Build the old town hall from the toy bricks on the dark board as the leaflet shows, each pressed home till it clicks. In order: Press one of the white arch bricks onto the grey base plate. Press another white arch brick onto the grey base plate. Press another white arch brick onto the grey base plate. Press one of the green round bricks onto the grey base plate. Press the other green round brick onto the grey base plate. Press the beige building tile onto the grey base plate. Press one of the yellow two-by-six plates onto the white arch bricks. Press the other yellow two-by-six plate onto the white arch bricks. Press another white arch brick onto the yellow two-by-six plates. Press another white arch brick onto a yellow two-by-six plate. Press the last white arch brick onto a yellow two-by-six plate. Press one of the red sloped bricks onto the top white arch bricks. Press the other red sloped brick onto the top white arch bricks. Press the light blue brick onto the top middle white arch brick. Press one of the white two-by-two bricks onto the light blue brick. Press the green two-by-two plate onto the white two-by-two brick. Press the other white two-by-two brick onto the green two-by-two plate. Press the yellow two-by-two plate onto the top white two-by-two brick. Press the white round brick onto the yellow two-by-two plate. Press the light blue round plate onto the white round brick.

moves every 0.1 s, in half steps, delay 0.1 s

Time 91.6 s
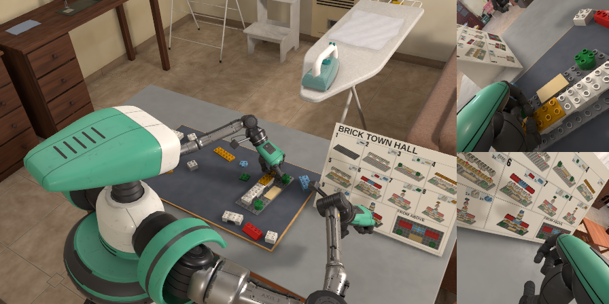C540 R568761464501600500588500547019t517523606i517570608m506543574r490540566l479539560e527710370 L513776546502600500427502568000t517461600i519442603m506456565r490459558l479460553e422733531

L489480507500496500500t500511506i498492504m500501507r500503504l501501505
L484472512501490498500t499515504i498486503r500501506l500501505
L473472521501476498500t499515502i498486501m500500505l500501504
L455480538500460500500t499509500m500500503r500499503
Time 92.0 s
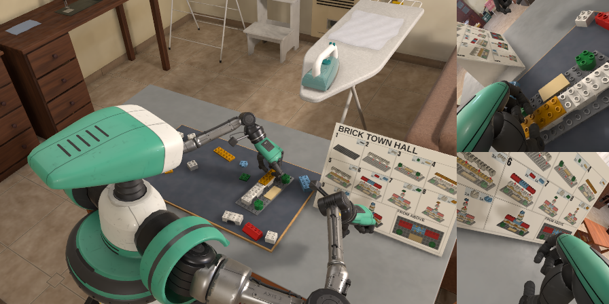C540 R568761465500600499588500547019t517523606i517570608m506543574r490540566l479539560e527710370 L512773548502600501425501566011t517471606i517434607m506457571r490460563l479460557e419734532

L441490555499446502500t500505500
L435494564498438501500t500502500m500500501r500500501
L432498567500434500500
L430500566500434500500
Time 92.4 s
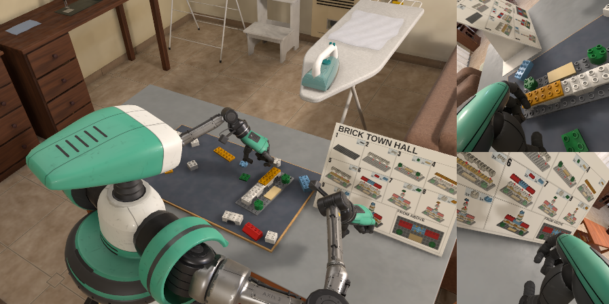C540 R568761465500600500588500547019t517523606i517570608m506543574r490540566l479539560e527710370 L500770558501600501406501534025t517481606i516425608m506457574r490459566l478461559e403739536

L430504564500434500500
L432506565500434500500
L432508567499434502500
L432512567499434502500
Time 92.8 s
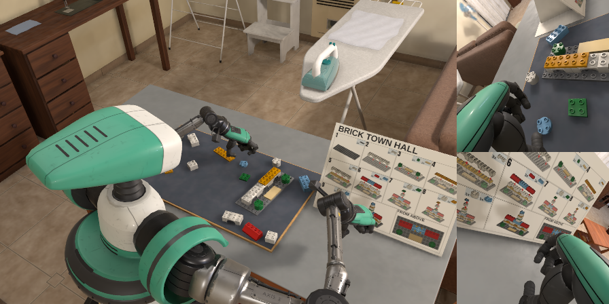C540 R568761464500600500588500547019t517523606i517570608m506543574r490540566l479539560e527710370 L486771572501600501401501486026t517481606i516425608m506457574r490459566l478461559e387741536

L435514562500438500500
L441514555500444500500
L456514543500456500500
L470518529499472502500
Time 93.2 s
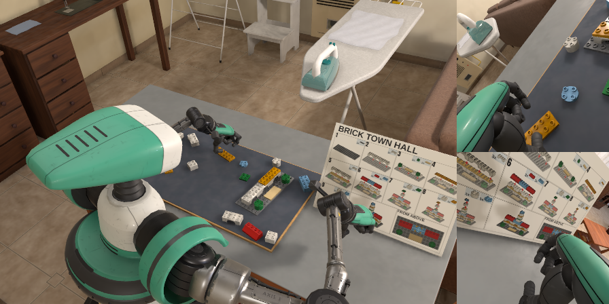C540 R568761465500600500588500547019t517523606i517570608m506543574r490540566l479539560e527710370 L472773586501600500417501444026t517481606i516425608m506457574r490459566l478461559e377742535

L483518516499484502500
hold
hold
hold
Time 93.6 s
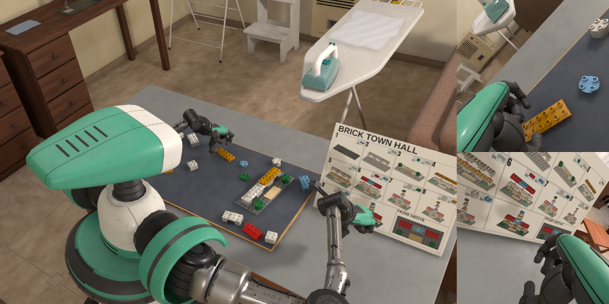C540 R568761465500600500588500547019t517523606i517570608m506543574r490540566l479539560e527710370 L468776590500600500426500433026t517481606i516425608m506457574r490459566l478461559e376742534

hold
L506504495
L511508493
L508516494
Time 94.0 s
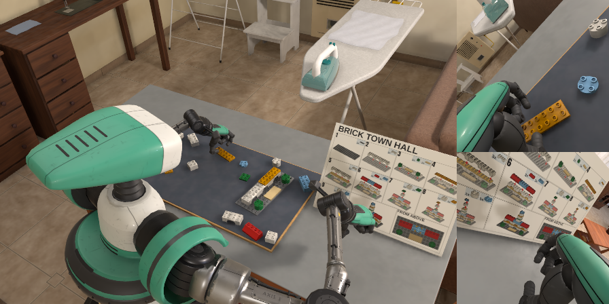C540 R568761465500600500588500547019t517523606i517570608m506543574r490540566l479539560e527710370 L469777589500600500426500433026t517481606i516425608m506457574r490459566l478461559e376743534

L503524497
L501530498
L500528500
L500520500
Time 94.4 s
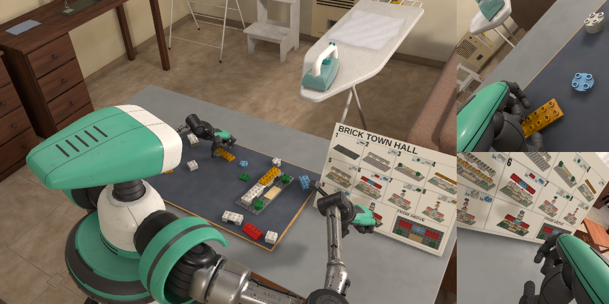C540 R568761465500600500588500547019t517523606i517570608m506543574r490540566l479539560e527710370 L469782589500600500426500433026t517481606i516425608m506457574r490459566l478461559e377744533

L500512500t500497500i500503500
Lt500495500i500505500
hold
Li500505500
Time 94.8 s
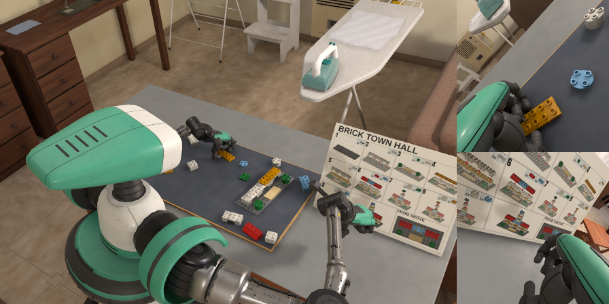C540 R568761464500600500588500547019t517523606i517570608m506543574r490540566l479539560e527710370 L470784589500600500426500433021t516478607i517428607m506457574r490459566l478461559e377745532

Li500505500
Lt501498500i501505500
Lt501497500i501505501
Lt500501500i500501500
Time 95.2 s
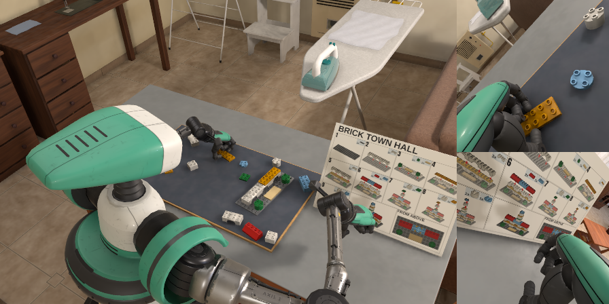C540 R568761464500600500588500547019t517523606i517570608m506543574r490540566l479539560e527710370 L470784589500600500426500433016t517476607i517432608m506457574r490459566l478461559e377745532

Lt500499499i500502499m500500499r500500499
Lt500496498i501504498m500500497r500500497l501500497
L499500498500502500500t500494498i501505498
L502488492500506500500t500496499m500500497r500500497
L508474481500512500500t500495498i500507498m500500497r500500497l501500498
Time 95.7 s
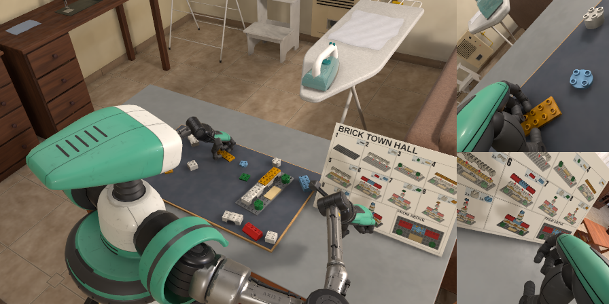C540 R568761465500600500588500547019t517523606i517570608m506543574r490540566l479539560e527710370 L469784589500600500426500433016t517475606i518432607m506457572r490460564l479461557e377745532

L517466457500528500500i501507498m500500497l501500498
L527470431500546500500t500494498m500500497r500500497l500500498
L534474414500558500500m500500497l500500498
L537474407500562500500m500500497r500499497l500500498
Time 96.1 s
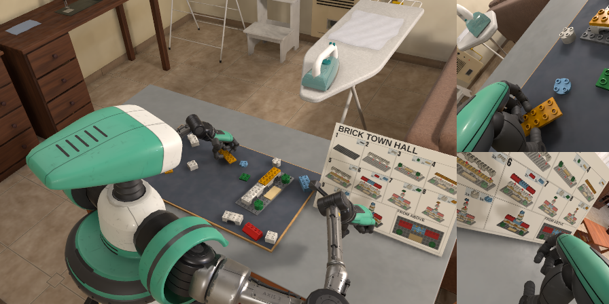C540 R568761465500600500588500547019t517523606i517570608m506543574r490540566l479539560e527710370 L473779580500600500414500449015t517475606i517432607m506457568r490460561l479461555e375743533

L540476403498566499500
L540480403498566501500m500499497r500499498l500499498
L540482402498566501500
L540486402498566499500
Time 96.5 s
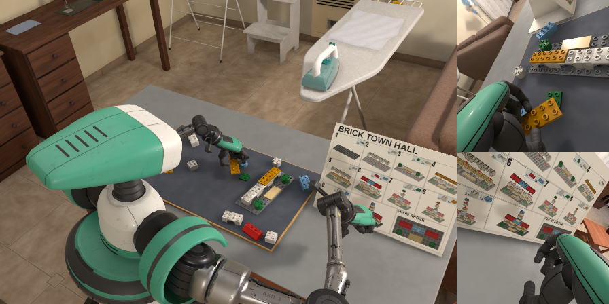C540 R568761465500600499588500547019t517523606i517570608m506543574r490540566l479539560e527710370 L481774560500600501400500493015t517475607i518433608m506456565r490459558l479460552e378743534

L540488402498568499500m500499499r499499499l500499499
L540492402498566499500
L538494411498560499500
L532498424498552501500
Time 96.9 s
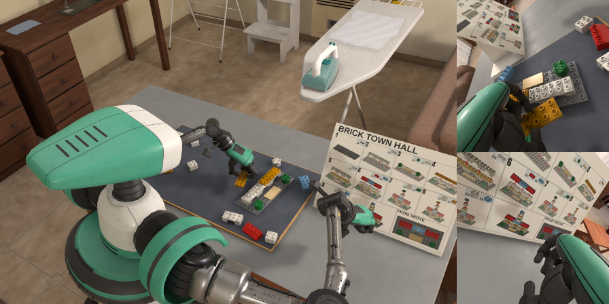C540 R568761465500600499588500547019t517523606i517570608m506543574r490540566l479539560e527710370 L489771540500600501408500540016t517475607i518433608m506455563r490458556l478459551e389743534

L523504444498538501500
L513512464498524499500
L505510483
hold
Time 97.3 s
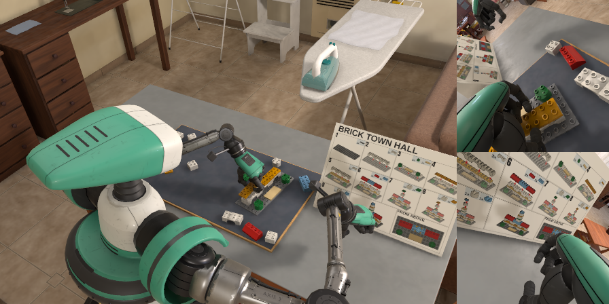C540 R568761465500600499588500547019t517523606i517570608m506543574r490540566l479539560e527710370 L494772527500600500424500565016t517475607i518433608m506455563r490458556l478459551e398744533

hold
L500498500500500500500
L501500502499500502500
L506506506494498506500
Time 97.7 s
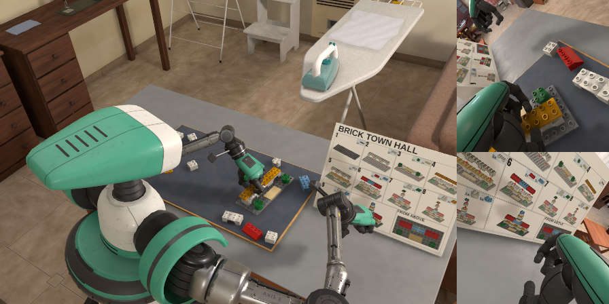C540 R568761465500600500588500547019t517523606i517570608m506543574r490540566l479539560e527710370 L494773526500600500425500566016t517475607i518433608m506455563r490458556l478459551e398744533

L512512510488496511500
L510512509
L506508506
L501508502
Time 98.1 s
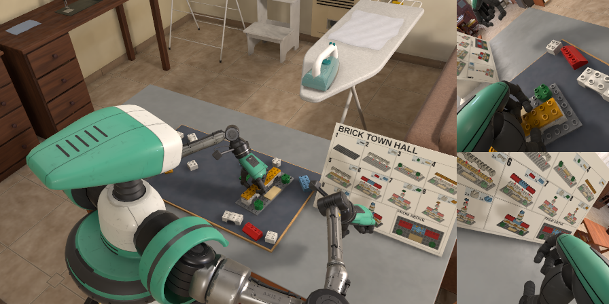C540 R568761465500600499588500547019t517523606i517570608m506543574r490540566l479539560e527710370 L496775528494600494424500565016t517475607i518433608m506455563r490458556l478459551e402743532

L500506500
hold
hold
L498504499499500504500
L496504499496500505500
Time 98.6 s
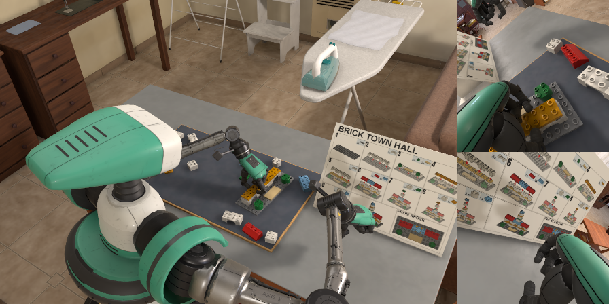C540 R568761464500600500588500547019t517523606i517570608m506543574r490540566l479539560e527710370 L496776528495600494424500565016t517475607i518433607m506455563r490458556l478459551e402743532

hold
L498502499499500502500
hold
hold
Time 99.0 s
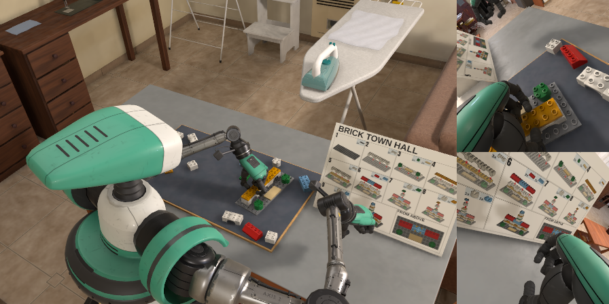C540 R568761465500600500588500547019t517523606i517570608m506543574r490540566l479539560e527710370 L496776528492599493424499565016t517475607i517432608m506455563r490458556l478459551e403743532

Lt500497499i500504499
Lt501500500i500501500
L498498499t500501500i500499500
Lt500502500i500498500
L500500500t499503500i500498500
Lt499503500i500497500
Lt500503500i500497500
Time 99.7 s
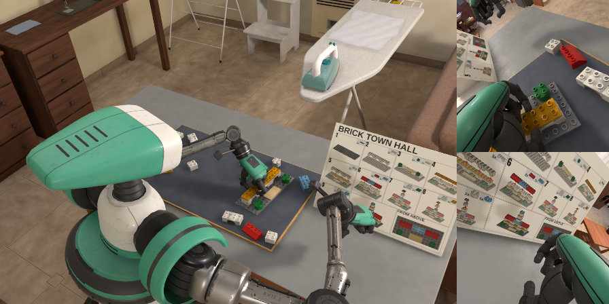C540 R568761465500600500588500547019t517523606i517570608m506543574r490540566l479539560e527710370 L496776528492599493424499565019t517477607i517430608m506455563r490458556l478459551e403743532

Lt500502500m500501504r500500502l500500502
Lm500502507r500502506l500501503
Li499499500m500502507l501502506
L500492500m500500506r500501503l500501504
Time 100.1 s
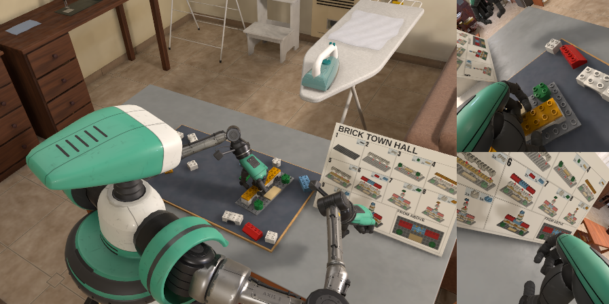C540 R568761465500600500588500547019t517523606i517570608m506543574r490540566l479539560e527710370 L496776528492599493424499565023t516480607i517427608m506456566r490459559l478459553e403743532

L500480500m500500505r500500502l500500503
L500476500504500495500r500500502l500500502
L499486502512500487500m500500502
L499496502512500487500r500500502l501500502
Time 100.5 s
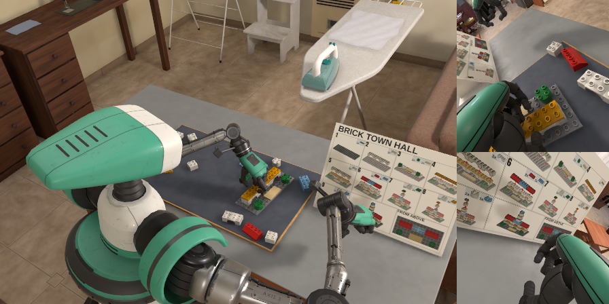C540 R568761465500600500588500547019t517523606i517570608m506543574r490540566l479539560e527710370 L496773528493600494424499565023t516480607i516427608m506457573r490460563l478460557e403743533

L499500502507500492500r500500502
Ll501500501
L500500500
Lt501494500i501506500
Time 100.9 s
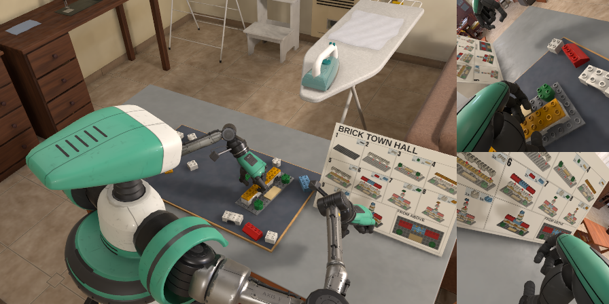C540 R568761465500600500588500547019t517523606i517570608m506543574r490540566l479539560e527710370 L496773529500600500424500565023t516480607i516427608m506457574r490460566l479461559e400743533

Lt501488500i501511500
Lt500497499i500501499
Lt500497498i500502498m500500498r500500498l500500499
Lt500502500i500505500m500500501r500500501l500501500
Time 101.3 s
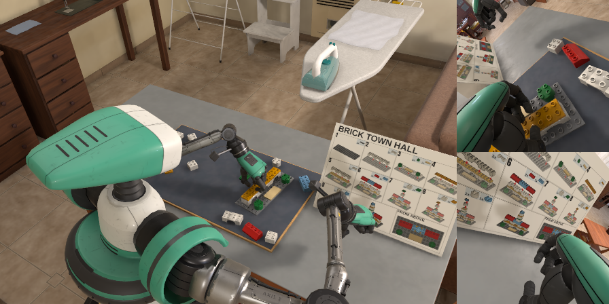C540 R568761465500600500588500547019t517523606i517570608m506543574r490540566l479539560e527710370 L496773529500600500424500565013t517473606i517433607m506457574r490460566l479461559e400743533

Lt501497501i501504501m500500501r500500501
Li500504501l500500501
Lt500496500i500502500
hold
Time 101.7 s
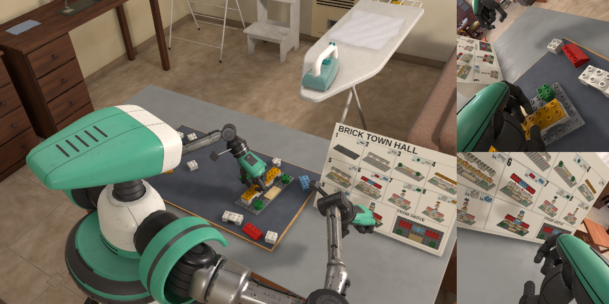C540 R568761465500600500588500547019t517523606i517570608m506543574r490540566l479539560e527710370 L496773529500600500424500565009t518470607i518437608m506457574r490460566l478461560e400743533

Lt500500499
Lt500499499i500503499m500500499r500500499l501500499
Lt501500500i500501500m499500500r501500500l501500500
Li500501499r501500500
Lt500499500i500499500r500500501
L500502500r499500500
L500506500m501500500
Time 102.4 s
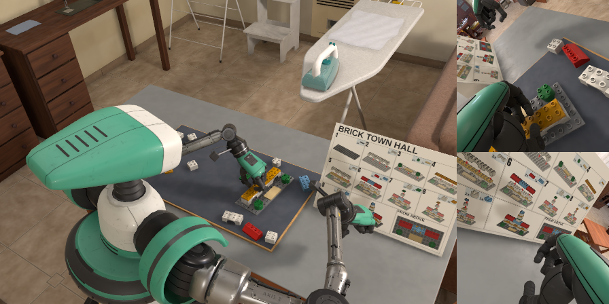C540 R568761465500600500588500547019t517523606i517570608m506543574r490540566l479539560e527710370 L496773529500600500424500565005t518468606i518439607m506457574r491460566l479461560e400743533

L500506500
hold
hold
L498502499
L500508500
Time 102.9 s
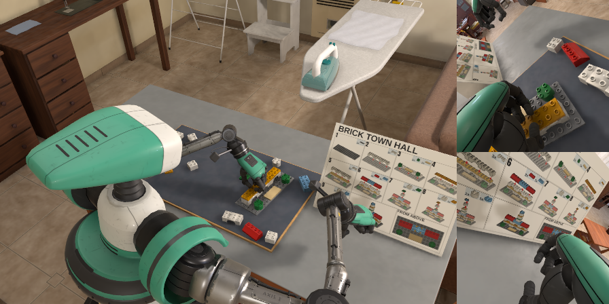C540 R568761465500600500588500547019t517523606i517570608m506543574r490540566l479539560e527710370 L496774529500600500424500565005t518467606i518439607m507457574r490460566l479461560e400744533

L500516500
L499522502t500500501
L499528502i499499502
L499532502t499499501i499500502
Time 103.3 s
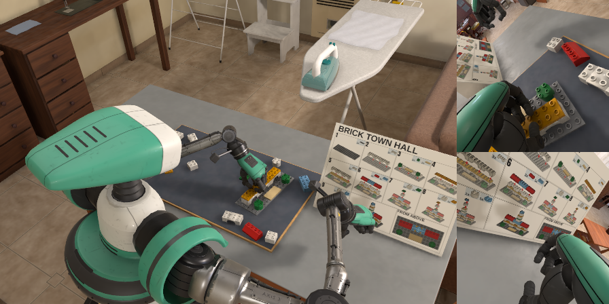C540 R568761464501600500588500547019t517523606i517570608m506543574r490540566l479539560e527710370 L496774528501600500424501565004t518467605i518440606m507457574r490460566l479461560e400744532

L501536502t499497500i500502501m500500498r500500498l500500498
L499538502t499495500i500503501m500500497r500500497l500500497
L499536502t499496501i500503501m500500497
L499534502m500500497r500500497l501500497
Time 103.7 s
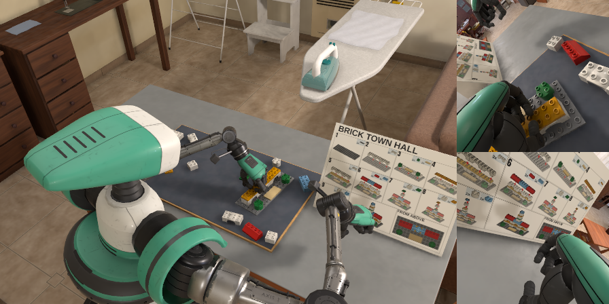C540 R568761464501600500588500547019t517523606i517570608m506543574r490540566l479539560e527710370 L497776529501600500424501565001t519465603i519441604m507457572r490460564l479461558e400744532

L498536501m500500497r500500497
L498538501
L498540501t499498502i500502502m500500497r500500497l500500498
Li500501502m500500497l500500498
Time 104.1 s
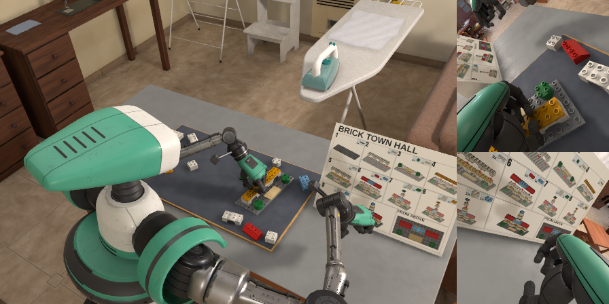C540 R568761464501600500588500547019t517523606i517570608m506543574r490540566l479539560e527710370 L497776529502600500424501565000t520464602i519441604m507457569r490460561l479461555e400744532

Lm500500497r500499497l500499498
Lm500500497l500499498
Lr500499498
L498534501m500499498
L498510501t498501503i499500503m500500502r500500501l500500501
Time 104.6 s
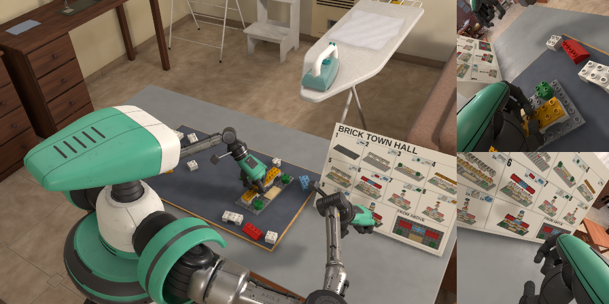C540 R568761464501600500588500547019t517523606i517570608m506543574r490540566l479539560e527710370 L497776529502600500424501565000t520464602i519441604m507457564r490459558l479460552e400744532

L496484501500502500500t498504504i499497504m500500506r500500506l500501504
L494470498501506498500t498508503i499493503m499500508r500501505l501501507
L492464493501510498500t499508502m499500506
L486468483500522500500t499505501m500500505r500500502
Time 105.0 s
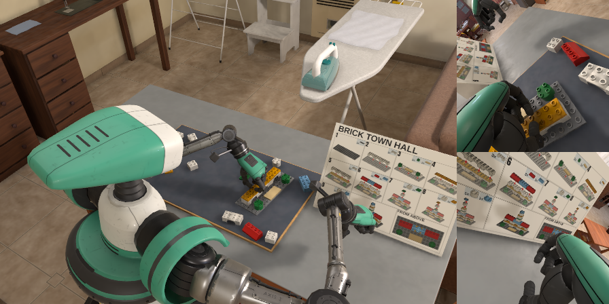C540 R568761465500600499588500547019t517523606i517570608m506543574r490540566l479539560e527710370 L496773529501600500425501566005t518467605i518438607m507457569r490460562l479461556e399744533

L482474476500532500500m500500502r500500502
L486482479499530502500m500500502r500500502l500500501
L488488484499522502500r500500502
hold
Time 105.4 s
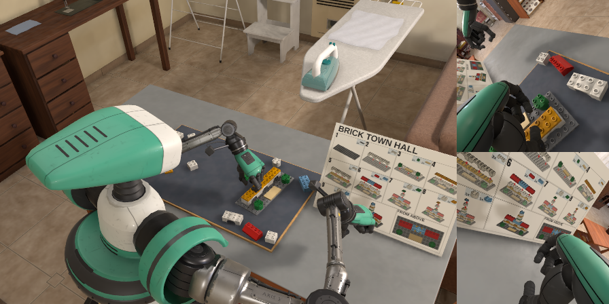C540 R568761464500600500588500547019t517523606i517570608m506543574r490540566l479539560e527710370 L493768525501600500438501579012t517472606i518434607m506457574r490460564l479461559e401742534

L497498497500504500500
hold
hold
Li500500501
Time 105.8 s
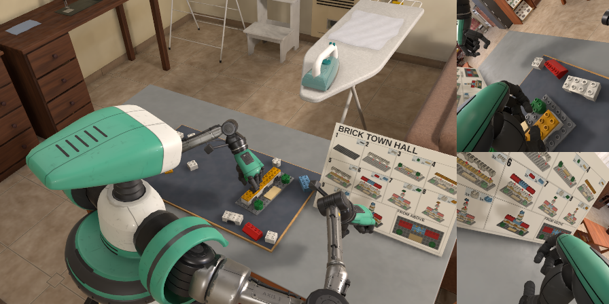C540 R568761465500600500588500547019t517523606i517570608m506543574r490540566l479539560e527710370 L492767524501600500443501582012t517472606i518434608m506457574r490460566l479461560e401741534

Lt501503504i499496506m500500504
Lt501513514i499485515m499495523
Lt501527517i502470516m499472543
Lt499530512i505469509m500448543
Lt500526503i505479501m501449525
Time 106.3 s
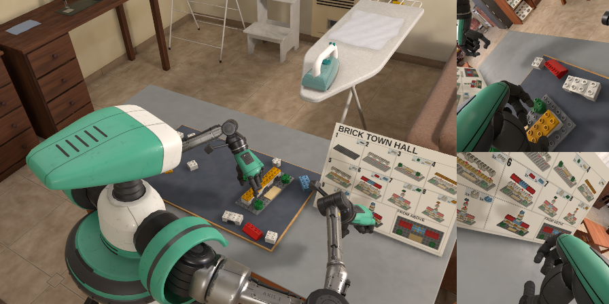C540 R568761465500600500588500547019t517523606i517570608m506543574r490540566l479539560e527710370 L492767524501600500443501582051t518492623i518409625m505442610r490460566l479461560e401741534

Lt498514499i505492499m501464507
Lt498507499i503497499m501483500
hold
Lt499501500
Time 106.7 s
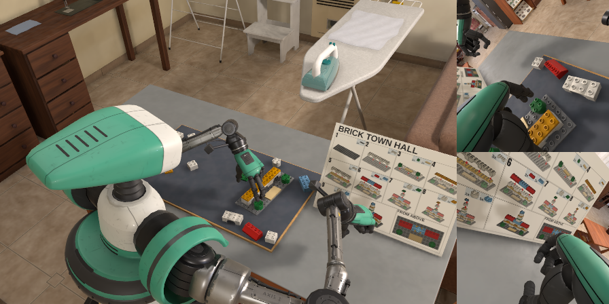C540 R568761465500600500588500547019t517523606i517570608m506543574r490540566l479539560e527710370 L492767524501600500443501582096t516512623i524395624m506395625r490460566l479461560e401741534

Lm500499500
Lt500498500i500507501m500503500
L496498493500510500500t500492501i500513501m500509500
L488498484500522500500t500489501i500515501m500513500
L481498473500536500500t500486501i500513500m500513500
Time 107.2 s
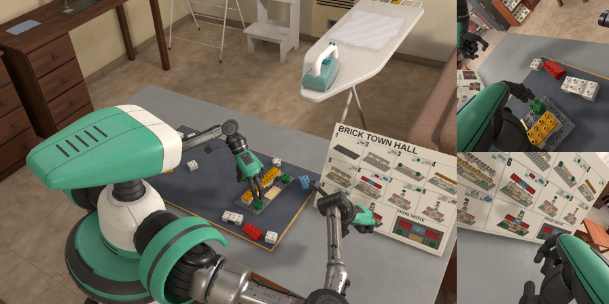C540 R568761465500600500588500547019t517523606i517570608m506543574r490540566l479539560e527710370 L492767523501600500447501585089t515507624i524405625m506400625r490460566l479461560e402741534

L474498463499548502500t500487500i500513500m500512500
L470498455499558502500t500488500i500512500m500512500
L468498453500564500500t500487500i500505500m500512500
L469500451500566500500i500505500m500506500e520478510
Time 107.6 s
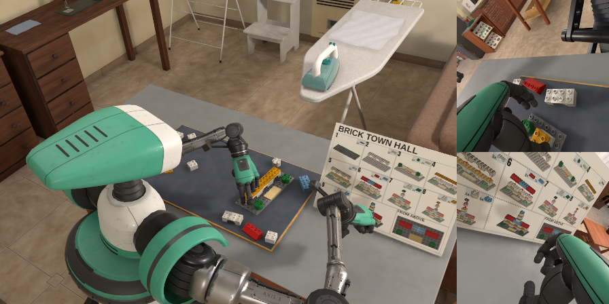C540 R568761465500600499588500547019t517523606i517570608m506543574r490540566l479539560e527710370 L486766515501600500480500598057t515491624i524421625m506416625r490460566l479461560e404741534

L468504453499566502500t500497500m500501500l500500499e516460522
L469510459499558502500i500502500m500502500l500501500e514458523
L473516465499548502500t500501500m500501500l500501500e514468517
L480522475499534502500t500495500i500502500m500503500l500500499e510480509
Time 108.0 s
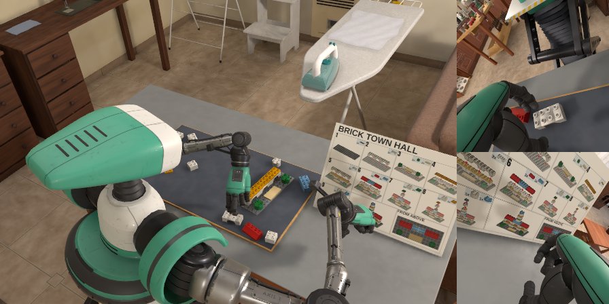C540 R568761465500600500588500547019t517523606i517570608m506543574r490540566l479539560e527710370 L479768506501600500525500597048t515485625i524424625m506421625r490460566l479461559e408734537

L490520486500522500500t500498500i500501500l500499500e507488504
L496512493498510499500t500497500i500501500e502496501
Lt499500500i500499500m500501500
L498500499
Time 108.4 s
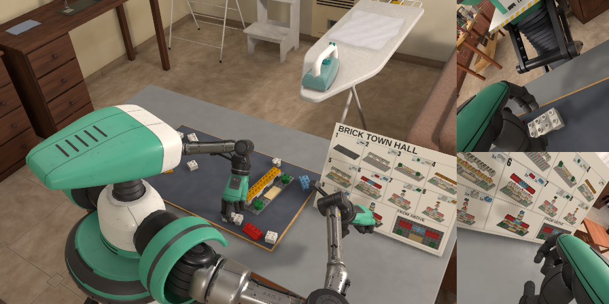C540 R568761465500600500588500547019t517523606i517570608m506543574r490540566l479539560e527710370 L478771503500600500538500592043t515482625i524425625m506423625r490460566l478461559e409732538

hold
L500502500
L499510502502502501500
L498520501
L498522501
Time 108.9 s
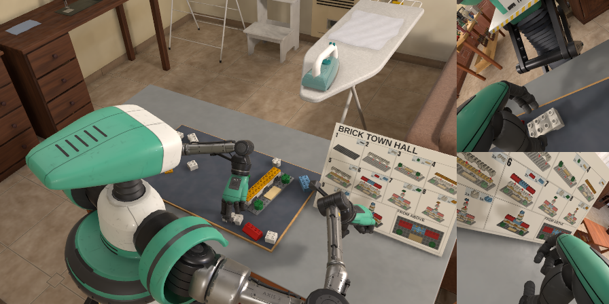C540 R568761465500600500588500547019t517523606i517570608m506543574r490540566l479539560e527710370 L477772503500600500539500592043t515482625i524424625m506424625r490460566l478461560e409732538

L499520502500502500500
L500514500
L500508500t500497500i500503500m500502500
Lt500491500i500508500m500508500
